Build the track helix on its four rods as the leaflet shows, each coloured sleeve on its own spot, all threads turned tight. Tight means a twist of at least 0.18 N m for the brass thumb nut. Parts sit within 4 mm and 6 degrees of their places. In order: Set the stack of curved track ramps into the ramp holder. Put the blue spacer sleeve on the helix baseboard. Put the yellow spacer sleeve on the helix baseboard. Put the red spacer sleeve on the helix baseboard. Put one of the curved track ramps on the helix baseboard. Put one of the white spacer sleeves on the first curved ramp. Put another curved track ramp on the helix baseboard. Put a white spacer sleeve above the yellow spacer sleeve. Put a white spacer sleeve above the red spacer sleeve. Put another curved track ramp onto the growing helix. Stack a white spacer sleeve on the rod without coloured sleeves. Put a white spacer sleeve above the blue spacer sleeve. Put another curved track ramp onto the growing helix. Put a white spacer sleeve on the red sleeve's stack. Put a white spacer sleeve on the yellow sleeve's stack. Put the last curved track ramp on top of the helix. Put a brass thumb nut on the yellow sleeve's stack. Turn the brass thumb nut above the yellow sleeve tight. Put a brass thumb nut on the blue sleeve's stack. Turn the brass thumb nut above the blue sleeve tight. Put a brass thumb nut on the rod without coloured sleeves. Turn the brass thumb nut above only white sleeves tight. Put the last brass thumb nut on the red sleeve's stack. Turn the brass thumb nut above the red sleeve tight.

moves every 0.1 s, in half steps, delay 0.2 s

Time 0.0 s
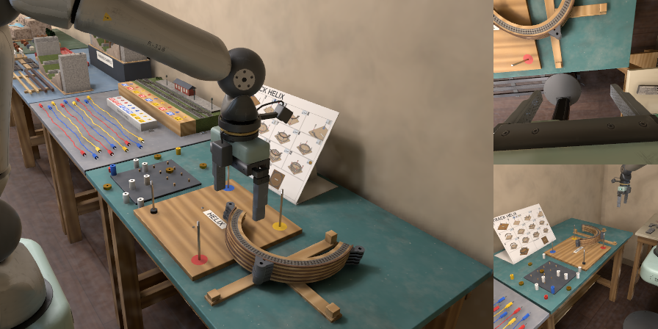C527 R504605417500600500559500419110e420517403

hold
B500505500
B500516500
B500531500
B500544500
B500553500
B500556500
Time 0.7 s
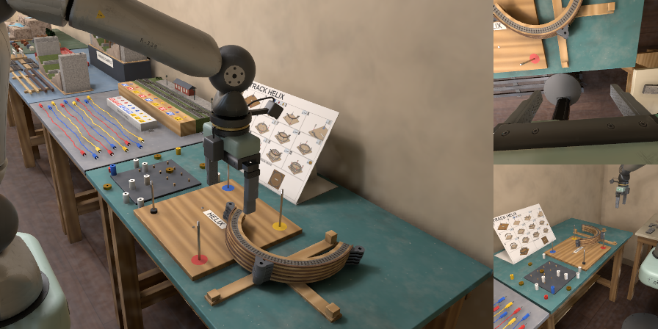C527 R499605425500600500559500419110e416517408

B500553500
B500545499
B500533499
B500519500
hold
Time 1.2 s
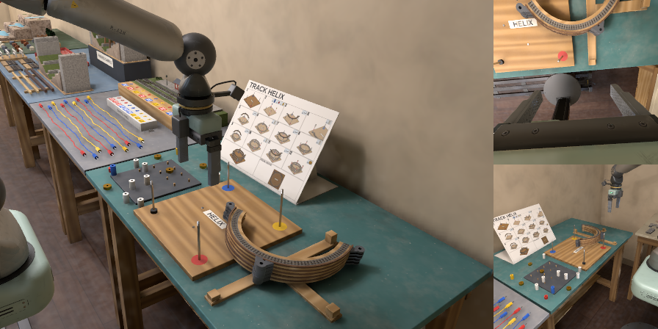C527 R481605449500600500559500419110e397517434

hold
hold
hold
hold
hold
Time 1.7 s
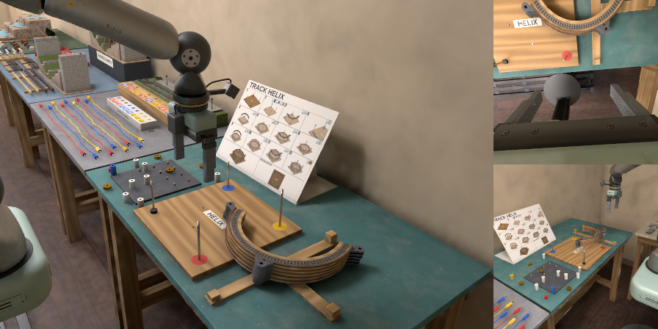C527 R480605449500600500559500419110e396517435

R511514502500514500460
R526532504499532501460
R544552507497550503460
R557566511497566503482
R564578512497578503500
R567582514497582503500
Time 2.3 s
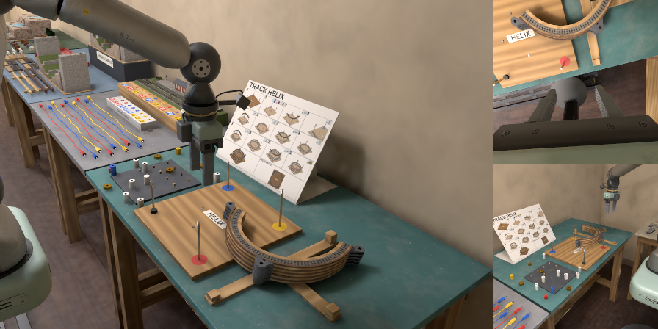C527 R486612450499600499540500408062e404519438

R567582514499582504500
R569582513499582504500
R563578513500576503500
R556572512500566503500
R536556508501544501500
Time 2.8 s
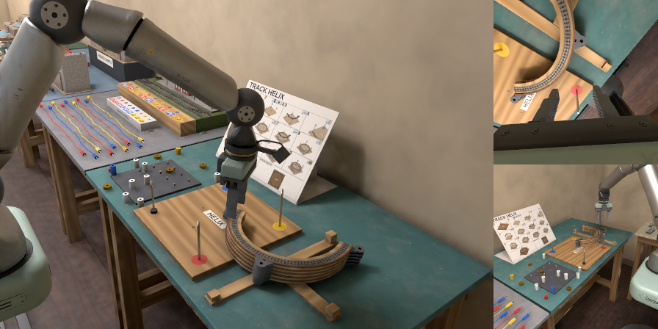C527 R504634454493600500465498407053e429533447

R517542505501520501500
R506520500501506499500
hold
hold
R497498500500500500500
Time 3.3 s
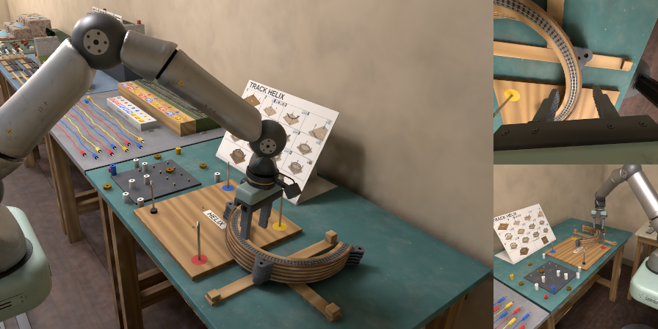C527 R513648456492600503434497425053e440543452

R500502500
R503520500
R506540500
R503552500
R503554500
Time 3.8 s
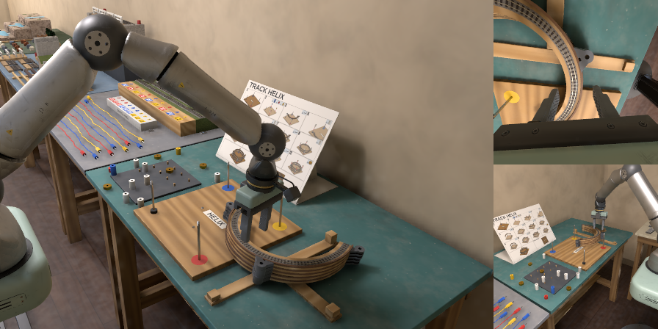C527 R513651456492600503434497425053e441544452

R500550503
R497544503
R496542502
R497542500
R497538500
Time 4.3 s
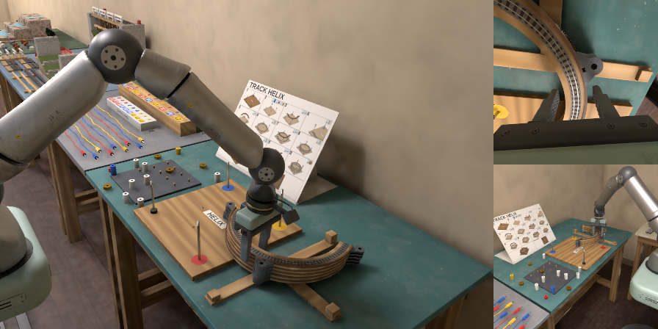C527 R513666456492600503434497425053e447551453

R497530500
R497518500
hold
hold
R501500501500500500460
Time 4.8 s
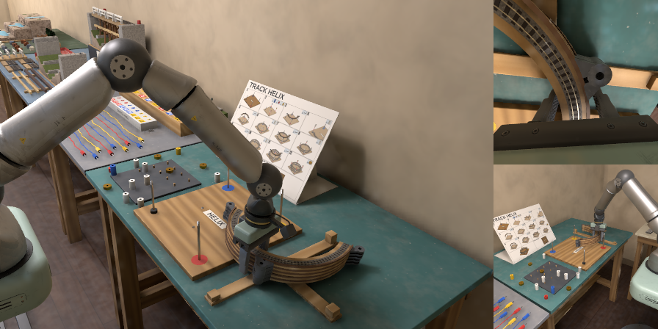C527 R513672456492600503434497425053e449554453

R501500501500500500460
R500500500500500500465
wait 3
R501480499499498499500
R505458494499494499500
R517438481500482497500
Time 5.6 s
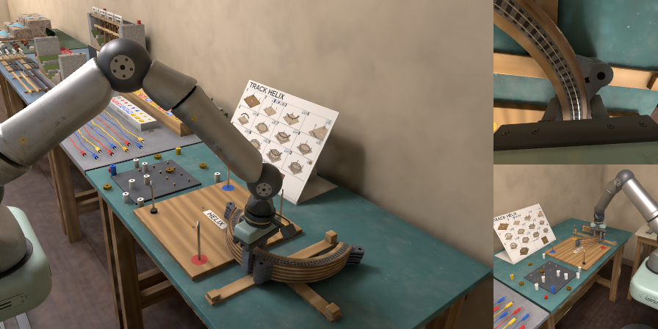C527 R513672456492600503434497425035e449554454

R532428464500466497500
R545424452501454496500
R552426444501446496500
R554428439500442494500
R554432439501442493500
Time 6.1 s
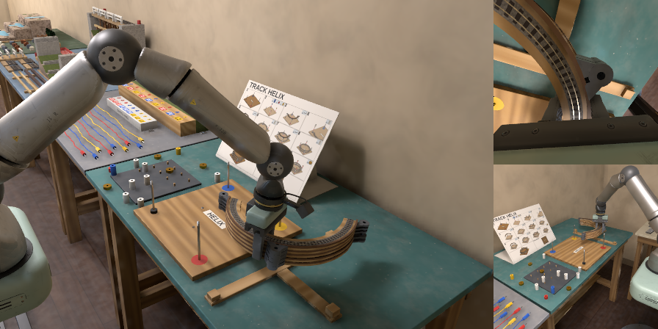C527 R519656449493600501455497411035e447549448

R556446440502442494500
R555464441501442496500
R551486446501448496500
R543504455504456496500
R531534466503468497500
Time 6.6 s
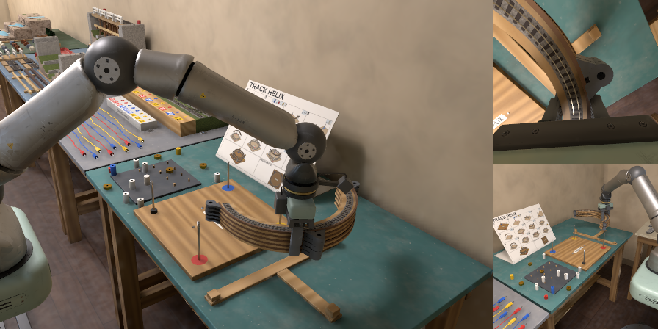C527 R535640430498600498516498401035e452552433

R519558479501478499500
R511574491501490499500
R504576496501496499500
R500564500
R499546501
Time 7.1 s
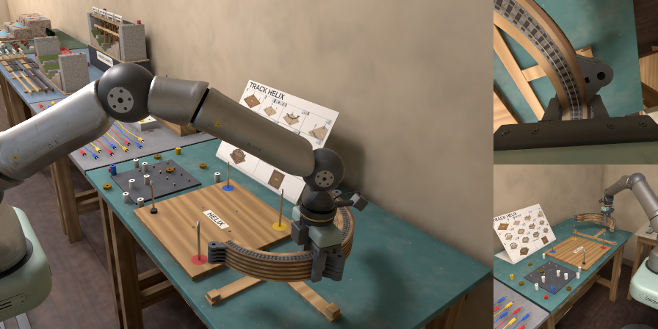C527 R542654423500600499538499408035e458562429

R499524501
hold
hold
hold
hold
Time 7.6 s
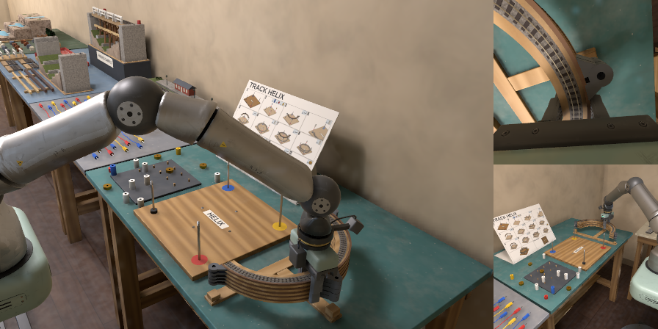C527 R541663423500600499539499408035e460565429

R500510500503500500500
R501524501
R500526500
R500520500501500499500
R500514500
R500512500
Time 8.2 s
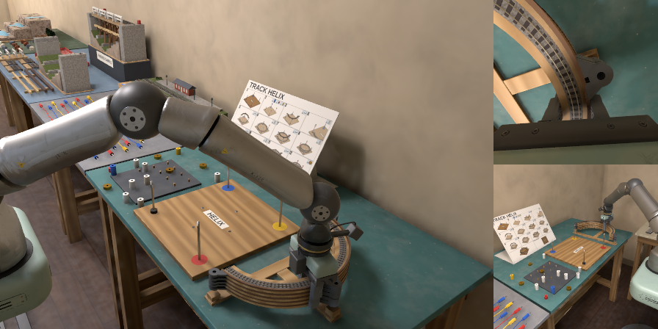C527 R542668424500600500539500408035e461568429

R500506500
R500502500
hold
hold
R500502500500500500519
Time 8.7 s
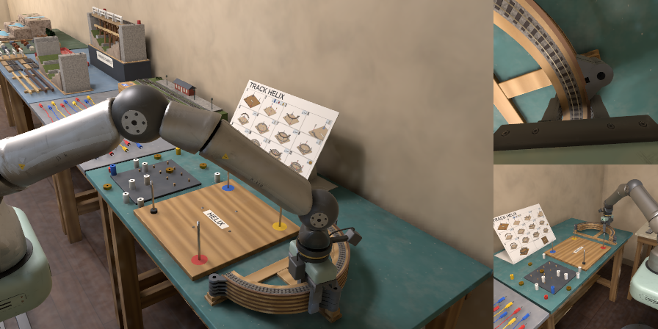C527 R542670424501600500539500408035e462568428

hold
hold
hold
R500488500
R500468500
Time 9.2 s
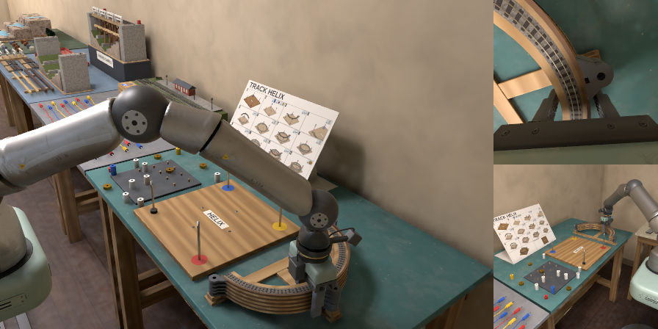C527 R542670424501600500539500408054e462569428

R497446500
R499432501
R489436512
R472456529500498500500
R449476551500496500484
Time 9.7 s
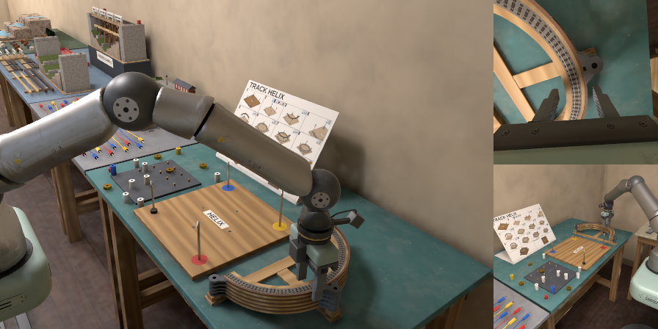C527 R541656425501600500539500408054e457561429

R430486569500496500500
R418488580499496501500
R416488583499494501500
R417490584501494501500
R416490583501494501500
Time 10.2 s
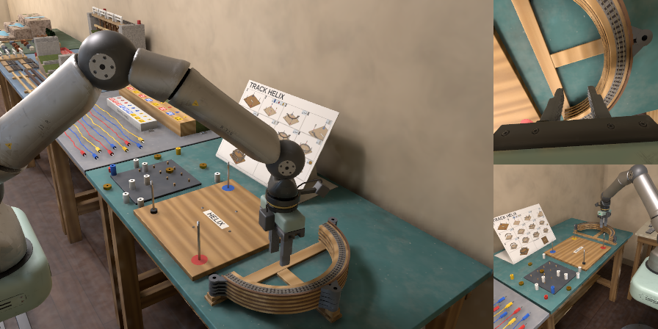C527 R522652444501600500543499410038e445545438

R416490583
R417488584500496500500
R419488583500494500500
R416490583500494503500
R416490583500494503500
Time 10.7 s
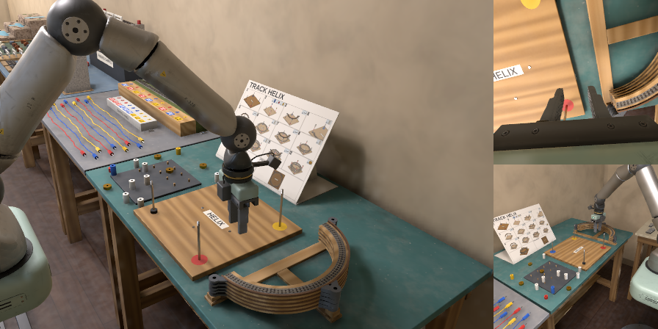C527 R499649467502600500547499412038e430533447

R419490583500494500500
R419490583500494500500
R417490584501494501500
R416490583501494501500
R416488583499496501500
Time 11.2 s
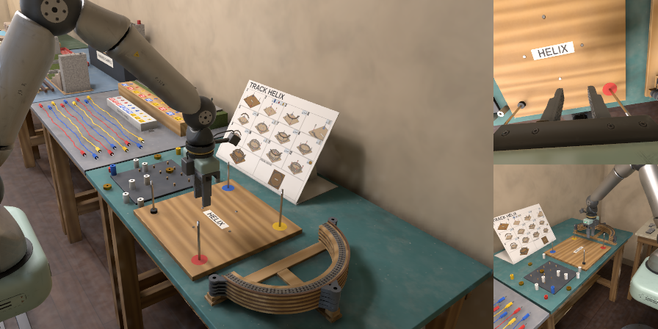C527 R478646488501600500551500414038e420529453

R417490584499496501500
R417490584500494500500
R417492581500494500500
R416496583501494501500
R417500584501494501500
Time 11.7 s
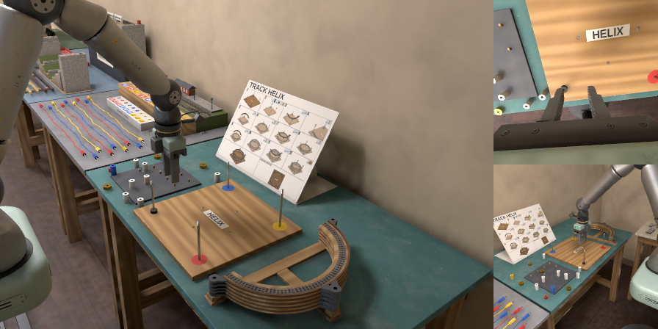C527 R453643513501600500556499417038e407526462

R417506584500494500500
R417514581500494500500
R417518581501496501500
R417522581501496501500
R419524583500494500500
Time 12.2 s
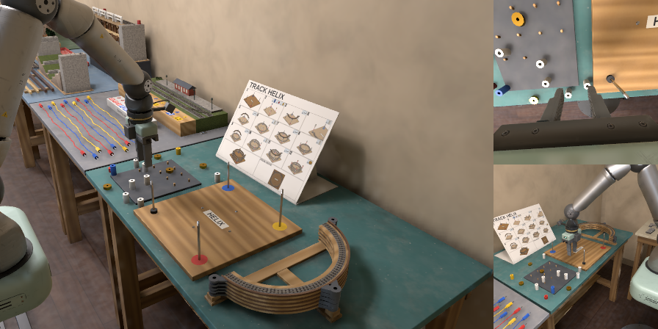C527 R430645537500600500560500420038e401529473

R419524583500494500500
R419522583500494500500
R423522578501494501500
R428522572501496501500
R442524556500496500500
